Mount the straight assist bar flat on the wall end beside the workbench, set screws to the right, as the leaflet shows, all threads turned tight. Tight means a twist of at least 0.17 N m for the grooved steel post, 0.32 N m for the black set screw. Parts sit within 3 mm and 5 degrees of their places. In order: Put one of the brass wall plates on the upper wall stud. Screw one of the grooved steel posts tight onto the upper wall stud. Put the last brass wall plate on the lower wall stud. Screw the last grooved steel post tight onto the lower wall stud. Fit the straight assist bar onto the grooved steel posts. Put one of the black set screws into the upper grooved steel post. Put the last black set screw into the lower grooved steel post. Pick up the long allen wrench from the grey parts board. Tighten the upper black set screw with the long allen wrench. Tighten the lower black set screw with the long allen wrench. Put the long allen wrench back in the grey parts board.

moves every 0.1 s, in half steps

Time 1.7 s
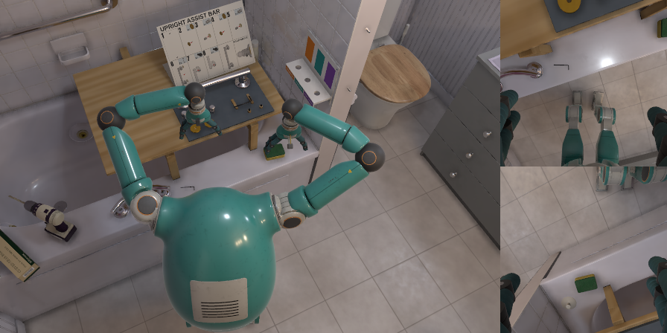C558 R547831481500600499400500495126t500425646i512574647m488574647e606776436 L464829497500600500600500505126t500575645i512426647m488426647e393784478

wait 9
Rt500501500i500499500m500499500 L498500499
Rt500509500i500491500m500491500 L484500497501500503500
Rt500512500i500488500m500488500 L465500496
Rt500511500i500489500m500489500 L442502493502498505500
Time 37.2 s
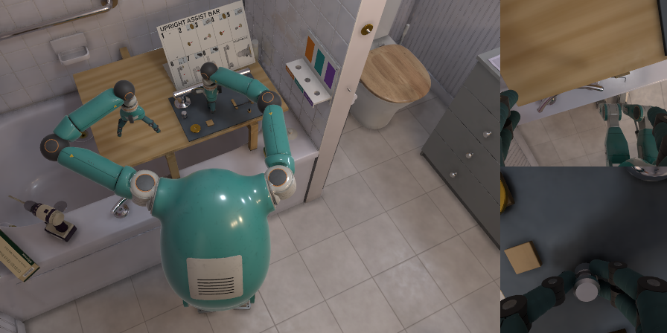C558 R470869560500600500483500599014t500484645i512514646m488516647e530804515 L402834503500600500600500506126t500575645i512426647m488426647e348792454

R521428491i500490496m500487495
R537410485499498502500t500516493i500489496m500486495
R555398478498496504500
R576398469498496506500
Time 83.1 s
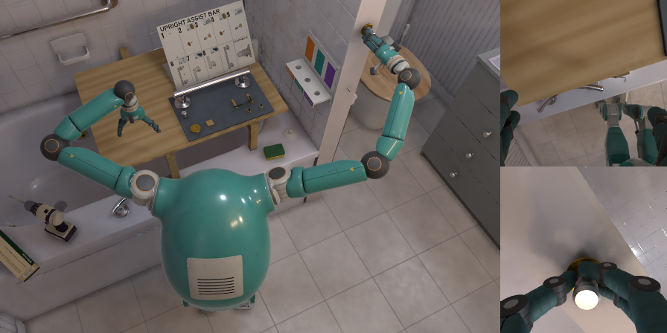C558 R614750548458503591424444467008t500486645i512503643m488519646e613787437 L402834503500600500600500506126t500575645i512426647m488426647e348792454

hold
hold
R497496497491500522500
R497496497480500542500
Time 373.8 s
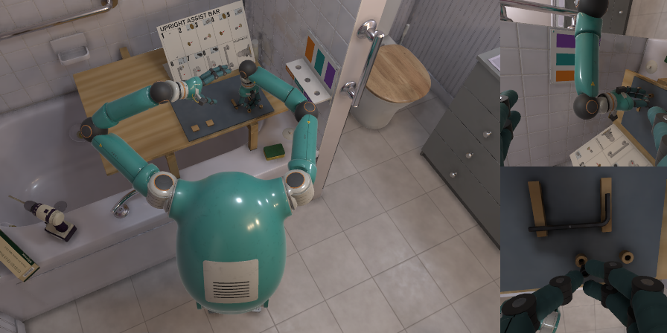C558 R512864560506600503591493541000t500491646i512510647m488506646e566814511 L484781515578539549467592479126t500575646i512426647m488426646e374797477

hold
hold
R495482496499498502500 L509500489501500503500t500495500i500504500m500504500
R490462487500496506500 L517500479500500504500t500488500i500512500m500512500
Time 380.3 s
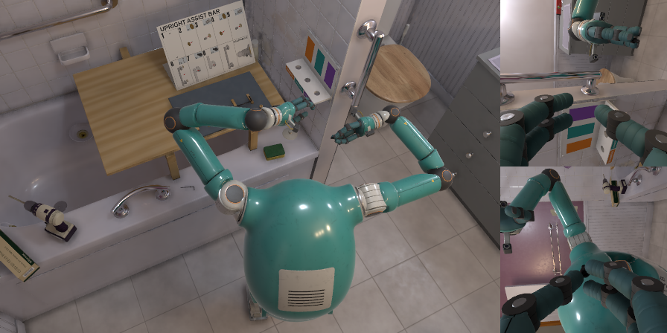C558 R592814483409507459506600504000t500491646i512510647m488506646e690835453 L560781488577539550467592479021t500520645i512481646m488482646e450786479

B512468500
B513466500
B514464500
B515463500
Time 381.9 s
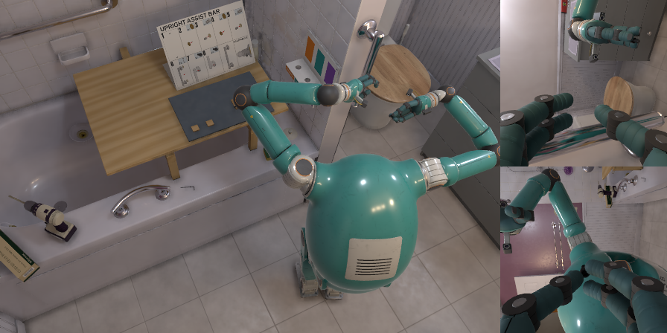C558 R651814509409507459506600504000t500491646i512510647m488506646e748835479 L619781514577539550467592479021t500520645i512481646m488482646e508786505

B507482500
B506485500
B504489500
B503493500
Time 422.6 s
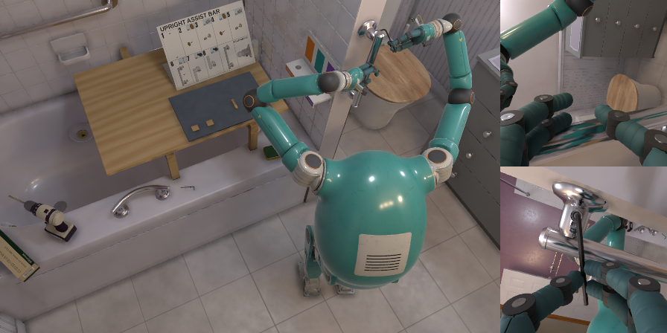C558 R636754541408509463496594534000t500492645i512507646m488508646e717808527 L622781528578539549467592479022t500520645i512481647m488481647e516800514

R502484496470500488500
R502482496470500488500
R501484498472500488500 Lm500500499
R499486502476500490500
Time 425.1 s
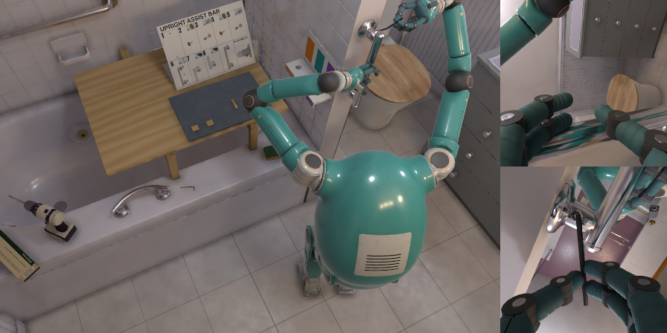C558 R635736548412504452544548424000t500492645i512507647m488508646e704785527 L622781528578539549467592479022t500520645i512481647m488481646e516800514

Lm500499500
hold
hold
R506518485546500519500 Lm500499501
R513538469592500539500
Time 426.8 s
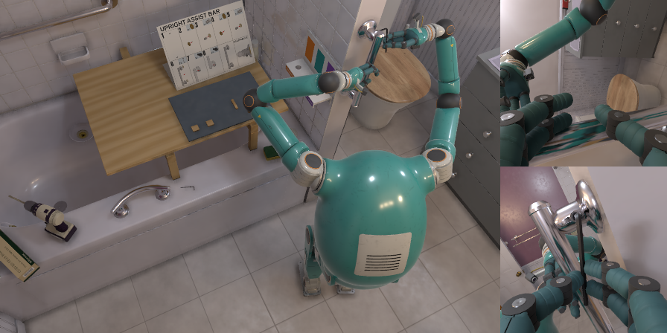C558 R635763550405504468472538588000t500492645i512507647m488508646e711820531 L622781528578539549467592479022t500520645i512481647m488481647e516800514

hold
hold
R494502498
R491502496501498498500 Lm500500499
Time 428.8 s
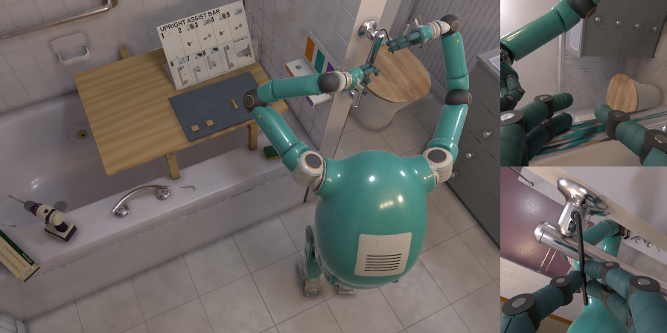C558 R636756542408509462491590543000t500492645i512507647m488508646e715811528 L622781528578539550467592479022t500520645i512481647m488481647e516800514

R505450487406500461500
R502448494409500459500
R497448503409500459500
R493450512407500459500
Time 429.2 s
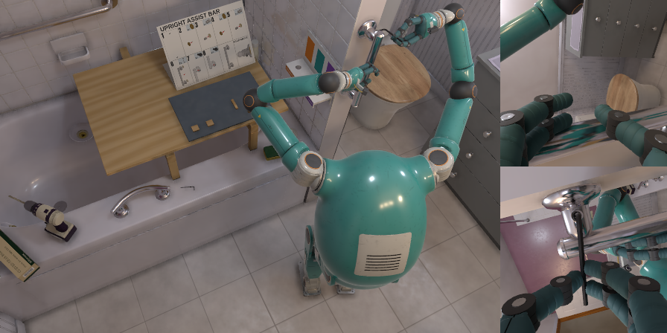C558 R636746541410509457517597485000t500492645i512507647m488508646e714798527 L622781528578539550467592479022t500520645i512481647m488481647e516800514

R491454522407500459500
R488458528410500462500 Lm500498501
R487468527424500468500
R488480523443500476500
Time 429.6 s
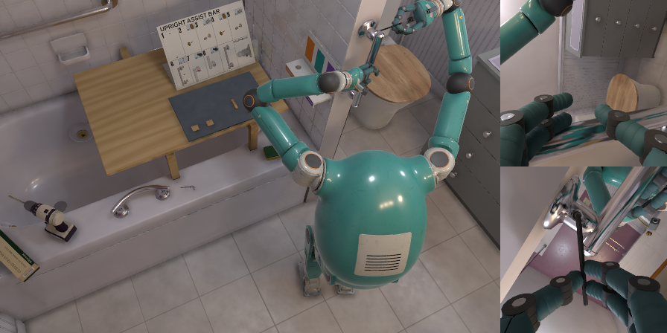C558 R634736546412504452541556429000t500492645i512507647m488508646e707788527 L622781528578539549467592479022t500520645i512481647m488481647e516800514

R494490515469500487500
R500498506489500495500 Lm500499500
R503500503
R505500504
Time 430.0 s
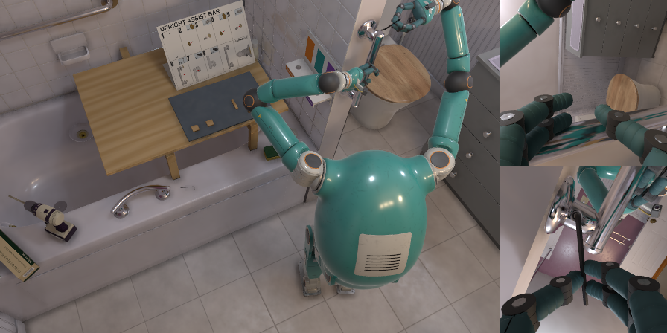C558 R634736548412503452544548424000t500492645i512507647m488508646e705786527 L622781528578539549467592479022t500520645i512481647m488481647e516800514

R510500506
R514502504509500504500 Lm500499500
R519516486545502521500e533518494
R517536470586502538500e552538494
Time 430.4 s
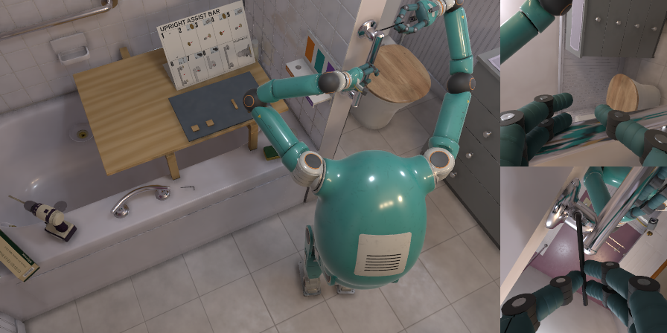C558 R637738546412504453537568437000t500492645i512507647m488508646e708788526 L622781528578539549467592479022t500520645i512481647m488481647e516800514

R515550469606500547500
R509556478611500546500
R503562493611500546500 Lm500499500
R499560502610500548500
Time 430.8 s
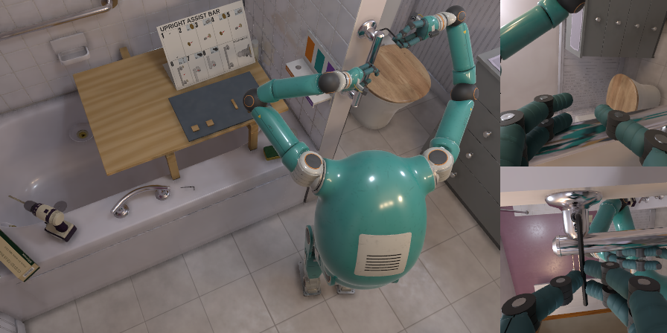C558 R639750542409509459505599511000t500492645i512507647m488508646e717800526 L622781528578539549467592479022t500520645i512481647m488481647e516800514

R492558514610500548500
R487554527610500548500
R482548538611498546500
R480538542603498543500
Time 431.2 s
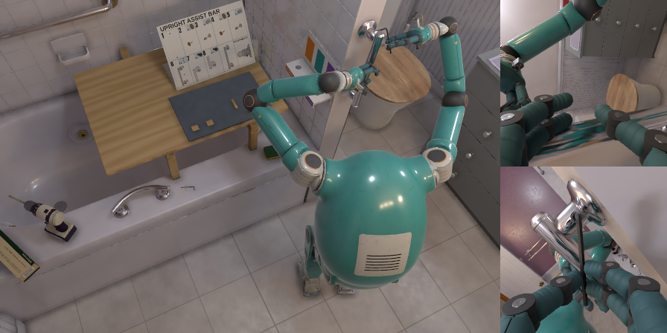C558 R636761548406507466475556579000t500492645i512507647m488508646e714815529 L622781528578539549467592479022t500520645i512481647m488481647e516800514

R487520527565500527500
hold
R499500502504500502500
hold
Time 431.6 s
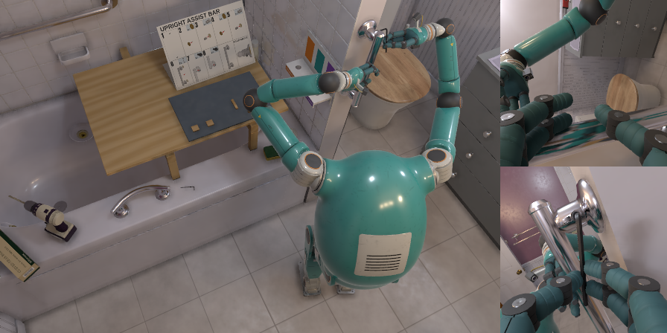C558 R635763550406505467471538588000t500492645i512507647m488508646e711819531 L622781528578539550467592479022t500520645i512481647m488481647e516800514

hold
R496502498
R493502497499502502500
R491502496
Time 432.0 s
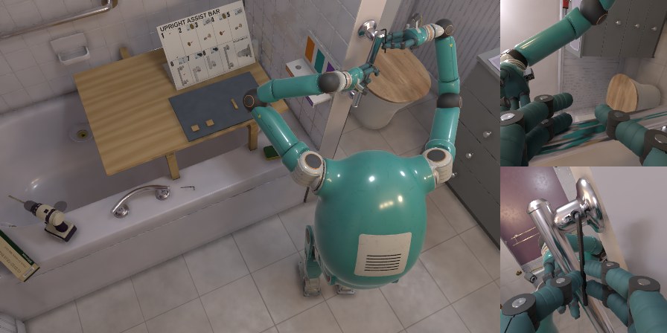C558 R634763550406505467471538588000t500492645i512507647m488508646e711820531 L622781528578539549467592479022t500520645i512481647m488481647e516800514

R492500499
R495500496496500498500
R498498495493500497500
R500498494489500495500
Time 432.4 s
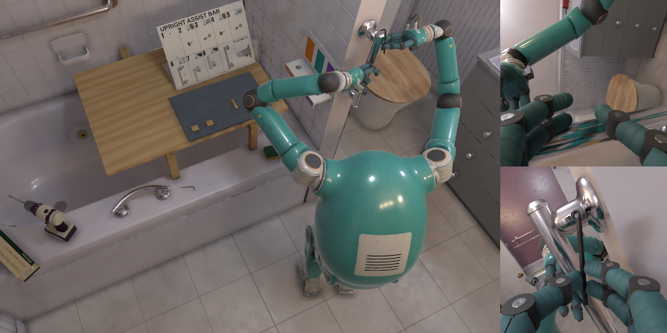C558 R633763549405504468472541587000t500492645i512507647m488508646e711820531 L622781528578539549467592479022t500520645i512481647m488481646e516800514

R500498496487500495500
R500496496488500493500
R502496496490500494500
R501498498493500497500
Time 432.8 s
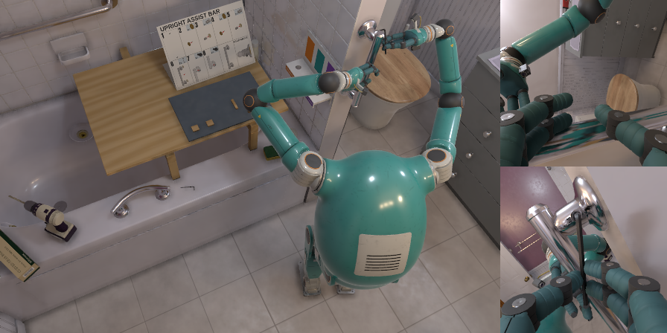C558 R633762548406506467474550583000t500492645i512507647m488508646e712818530 L622781528578539549467592479022t500520645i512481647m488481646e516800514

hold
hold
R506486485461500484500e518472493
R512472470423500466500
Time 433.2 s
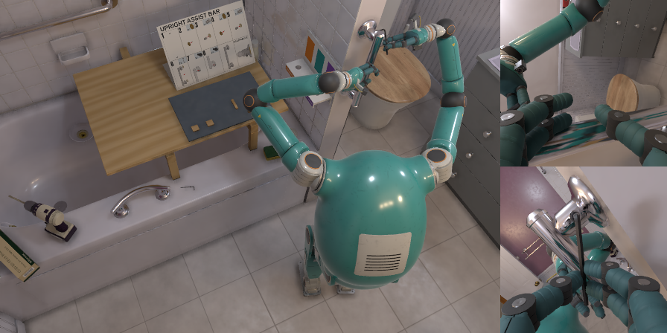C558 R634761546406506466477561576000t500492645i512507646m488508646e714816530 L622781528578539549467592479022t500520645i512481647m488481646e516800514

R515458469409500459500
R509454478407500459500
R505450487406500461500
R502450494408500461500
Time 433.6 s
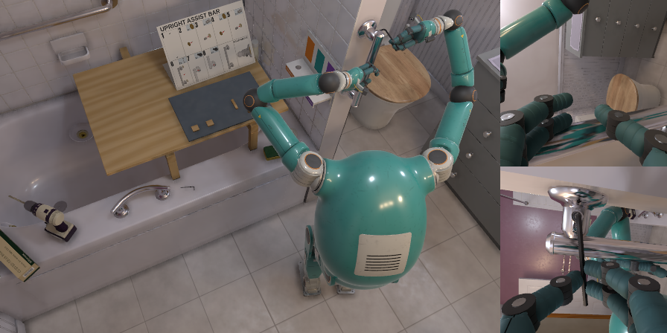C558 R636751541409509461502598519000t500492645i512507647m488508646e717804527 L622781528578539550467592479022t500520645i512481647m488481646e516800514

R498450504409500459500 Lm500499501
R495450513407500459500
R489452521406500461500
R487458527410500462500
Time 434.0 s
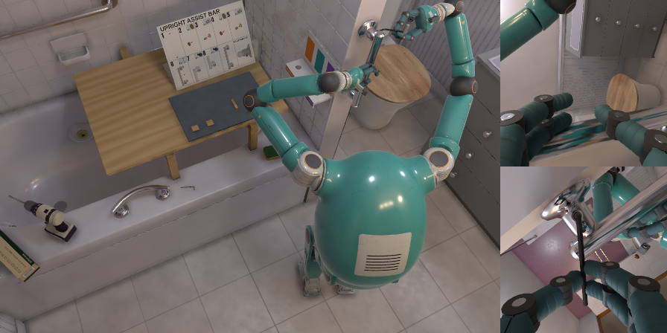C558 R635739544412506454534577446000t500492645i512507647m488508646e711792526 L622781528578539550467592479022t500520645i512481647m488481647e516800514

R488470528425500466500 Lm500499500
R490480524444500474500
R494490515469500487500
R498496506
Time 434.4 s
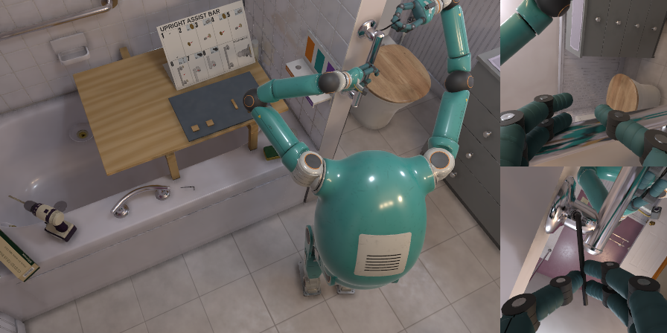C558 R633736547412504452544548424000t500492645i512507647m488508646e705785526 L622781528578539549467592479022t500520645i512481647m488481647e516800514

R503500503
R507500503 Lm500499500
R511500505
R516502504507502503500
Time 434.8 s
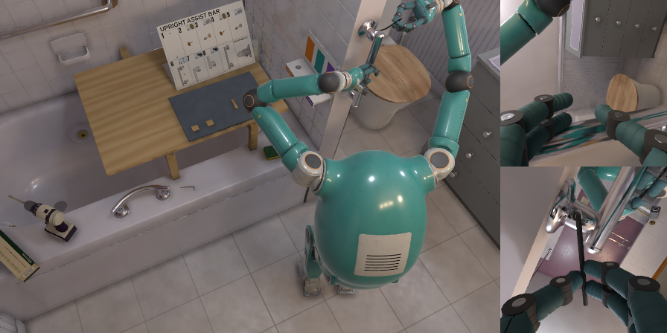C558 R635736548412504452543549424000t500492645i512507647m488508646e705785526 L622781528578539549467592479022t500520645i512481647m488481647e516800514

R518518488546502519500
R516536472586500538500
R512548470604500546500e551552498
R509556478608500548500e547558496 Lm500500499
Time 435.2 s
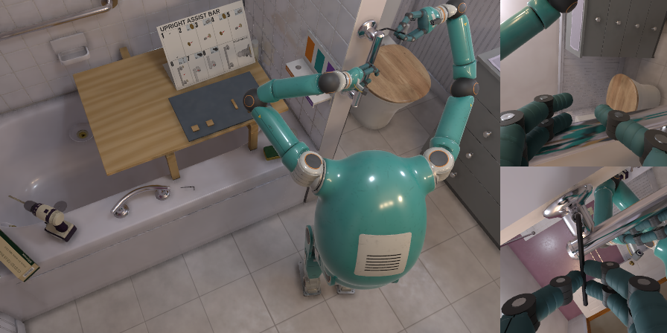C558 R638744543410508457523593470000t500492645i512507647m488508646e713793526 L622781528578539549467592479022t500520645i512481647m488481647e516800514

R505560489611500546500
R499562502611500546500
R491560516610500548500 Lm500499500
R487556527610498548500
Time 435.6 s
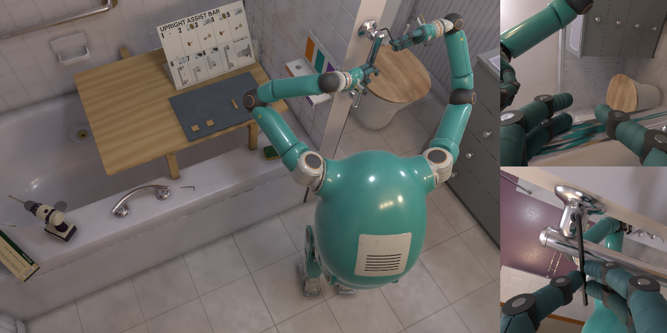C558 R638757544407508464488586549000t500492645i512507647m488508646e718808527 L622781528578539549467592479022t500520645i512481647m488481646e516800514

R483546536611498546500
R481536540603500543500 Lm500499501
R486522529564500529500
R495508513524500510500
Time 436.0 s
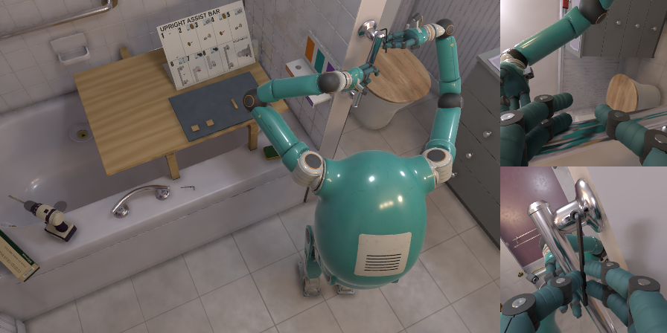C558 R635763550406504467471539588000t500492645i512507647m488508646e712819530 L622781528578539549467592479022t500520645i512481647m488481647e516800514

R499500502
hold
hold
R496500500
R493500497
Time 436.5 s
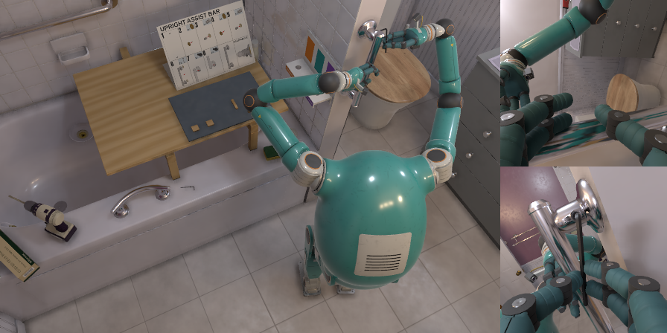C558 R634763550406505468472538588000t500492645i512507647m488508646e712819531 L622781528578539549467592479022t500520645i512481647m488481647e516800514

R492502499
R494502500
R495500496496500498500
R499498493493498497500
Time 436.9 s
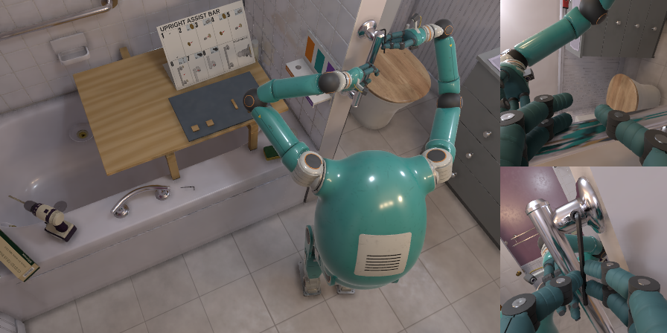C558 R633763549406505468472539588000t500492645i512507647m488508646e711819531 L622781528578539549467592479022t500520645i512481647m488481647e516800514

R500498494491498496500
R500498496489500495500
R500496496487500495500
R500496496487500495500
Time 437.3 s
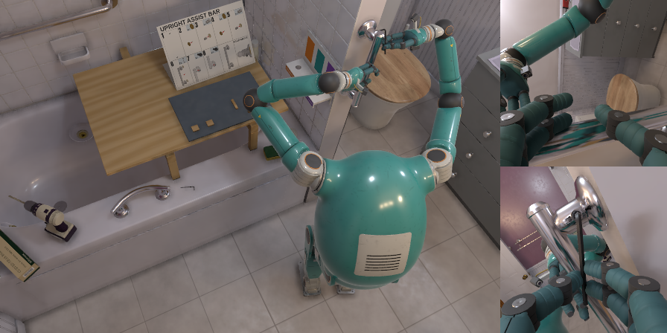C558 R633762548406505467473546585000t500492645i512507647m488508646e712818530 L622781528578539549467592479022t500520645i512481647m488481647e516800514

hold
hold
hold
R506486485462500482500
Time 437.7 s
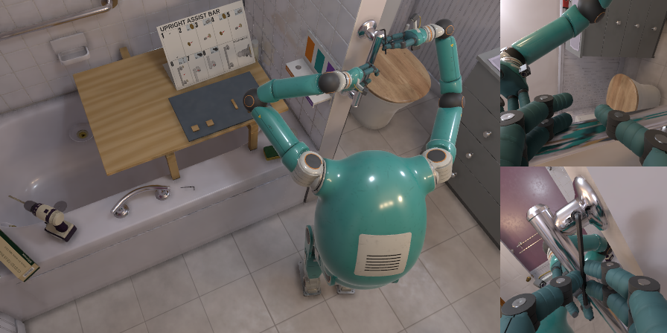C558 R633762548406505467474550582000t500492645i512507647m488508646e713818530 L622781528578539549467592479022t500520645i512481647m488481647e516800514

R512470470421500465500
R513458469409500459500
R509456478407500459500e517438485
R505452487407500459500e506436485
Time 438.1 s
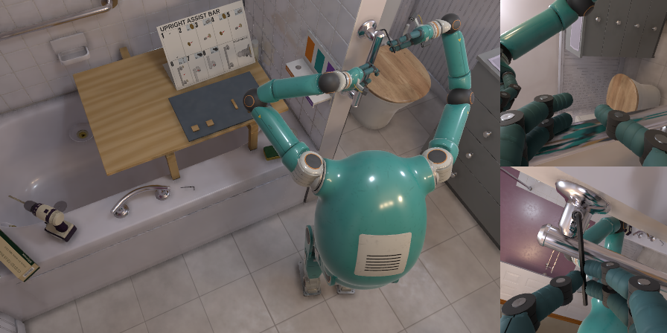C558 R636755542408509462491589544000t500492645i512507647m488508646e717807527 L622781528578539550467592479022t500520645i512481647m488481647e516800514

R502448494406500461500
R497448503406500461500
R493450512409500459500
R489452521409500459500
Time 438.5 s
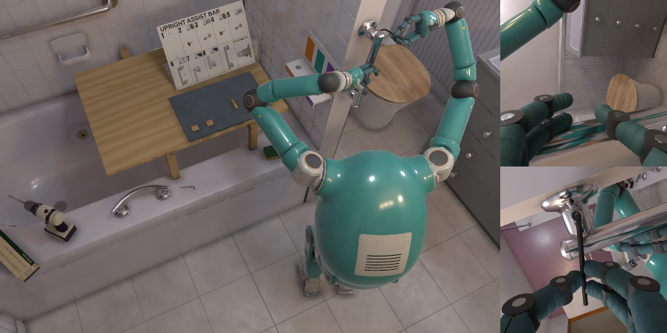C558 R636743542411508455524592468000t500492645i512507647m488508646e714794526 L622781528578539550467592479022t500520645i512481647m488481647e516800514

R488458528410500460500
R488470528424500468500
R489480521443500476500
R495490513469500487500
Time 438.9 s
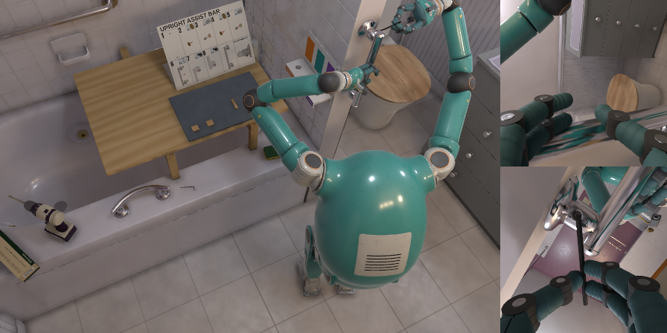C558 R633736547412504452542553426000t500492645i512507647m488508646e706786526 L622781528578539550467592479022t500520645i512481647m488481647e516800514

R498496506489500495500
R503500503
R507500503
R511500505
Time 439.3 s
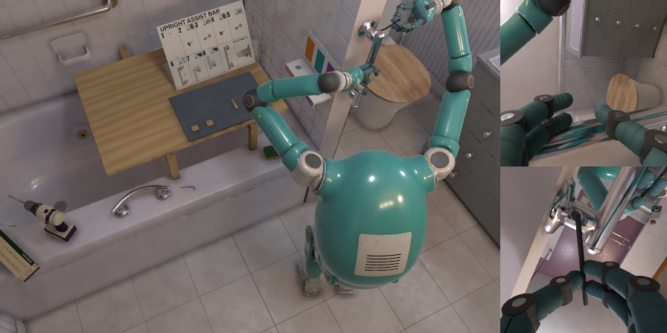C558 R634736548412503452544548424000t500492645i512507647m488508646e705785526 L622781528578539549467592479022t500520645i512481647m488481647e516800514

R516502504509500504500
R518516488545500521500
R516536472586500538500
R514550471606502547500
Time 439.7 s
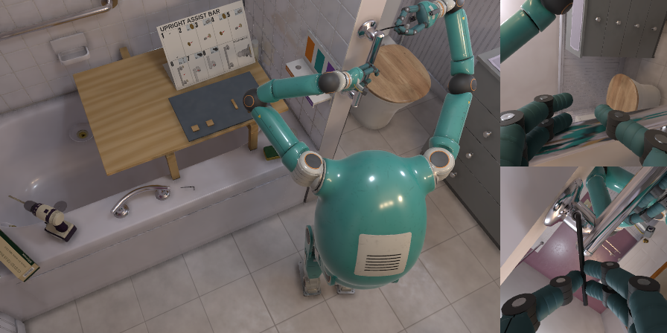C558 R637738546412505453537568437000t500492645i512507647m488508646e710790526 L622781528578539549467592479022t500520645i512481647m488481647e516800514

R509556478610502548500e547558496
R504560491610500548500
R499560502611500546500
R493558517611500546500
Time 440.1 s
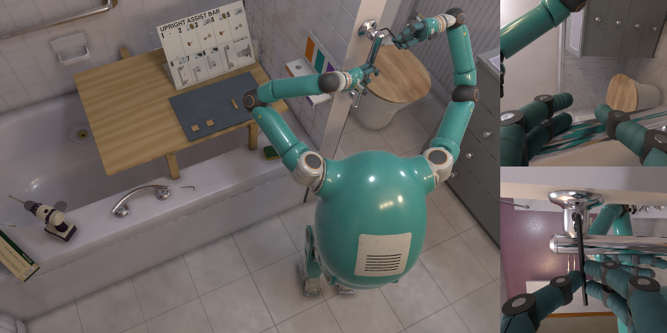C558 R638752542408509461501598521000t500492645i512507647m488508646e718804526 L622781528578539550467592479022t500520645i512481647m488481647e516800514

R487556527610498548500
R483548536610498548500
R480538542602500545500
R486520529565500527500
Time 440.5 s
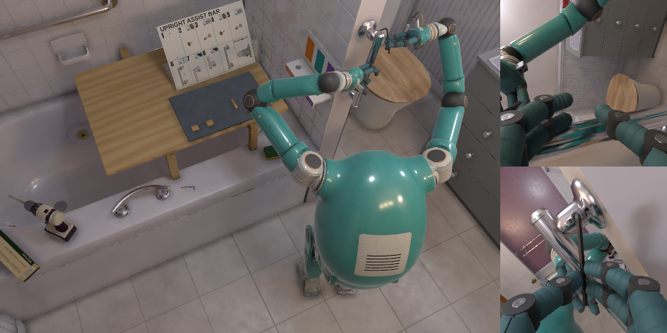C558 R636761548406506466475556579000t500492645i512507647m488508646e713818530 L622781528578539550467592479022t500520645i512481647m488481647e516800514

R495506511522500509500
R500500500504500502500
hold
hold
